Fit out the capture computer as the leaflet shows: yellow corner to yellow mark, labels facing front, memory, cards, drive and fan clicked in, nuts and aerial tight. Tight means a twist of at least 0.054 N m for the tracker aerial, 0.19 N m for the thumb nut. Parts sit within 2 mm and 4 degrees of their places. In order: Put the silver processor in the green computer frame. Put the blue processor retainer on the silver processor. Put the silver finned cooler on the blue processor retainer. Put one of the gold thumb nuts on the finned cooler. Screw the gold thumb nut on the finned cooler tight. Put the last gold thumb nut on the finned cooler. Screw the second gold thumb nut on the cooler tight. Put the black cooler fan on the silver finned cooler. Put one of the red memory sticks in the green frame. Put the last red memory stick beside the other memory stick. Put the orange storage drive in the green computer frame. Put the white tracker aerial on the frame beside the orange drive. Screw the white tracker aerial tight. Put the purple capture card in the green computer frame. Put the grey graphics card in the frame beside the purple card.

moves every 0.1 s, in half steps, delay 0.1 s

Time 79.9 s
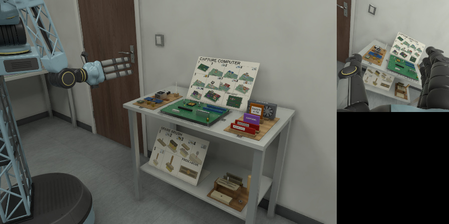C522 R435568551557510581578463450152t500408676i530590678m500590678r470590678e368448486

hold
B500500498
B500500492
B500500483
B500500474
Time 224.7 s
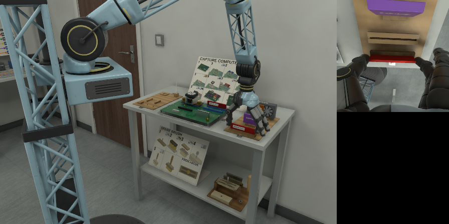C522 R589629526502600499579498438116t500428676i530602673m500567678r470602673e541460486

R471442562i500494503r500495502e470460526
R459456598i500496502r500496502e471470556
R450472618e472484573
R451482621e474494578
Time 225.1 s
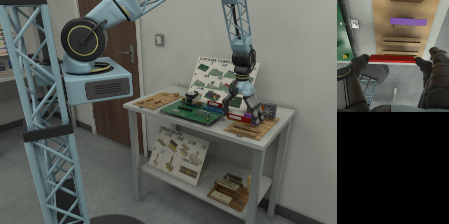C522 R583619539502600499579498438116t500428676i530596676m500567678r470596676e535454494

R449494620e475504580
R449498622e477510581
R446504623e477516581
R449508622e477522581
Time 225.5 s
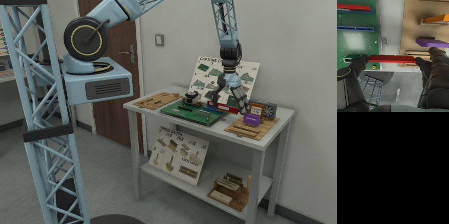C522 R573617564502600499578498438116t500428676i530596676m500567678r470595676e531455511

R451514616e478528579
R459520598e481530570
R468526571e486530554
R482522542501498498500e493522534
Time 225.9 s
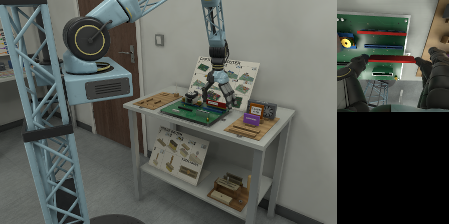C522 R564621586502600498579498438116t500428676i530596676m500567678r470595676e527461525

R492512518e499512515
R499502504e499500502
Re501498498
R501500498
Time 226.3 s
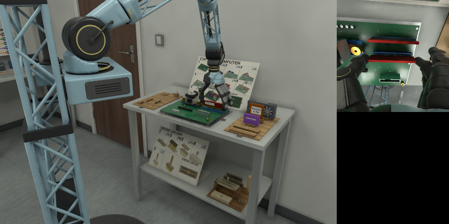C522 R563623590502600499579497439116t500428676i530596676m500567678r470595676e527463527

R500502500
R501512498502502501500
R503520499
R503518499
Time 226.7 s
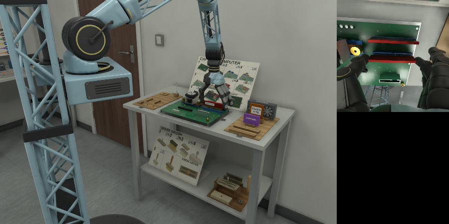C522 R563624590502600499579498438116t500428676i530596676m500567678r470595676e527464527

R503506499500502500500
R501502498
hold
hold
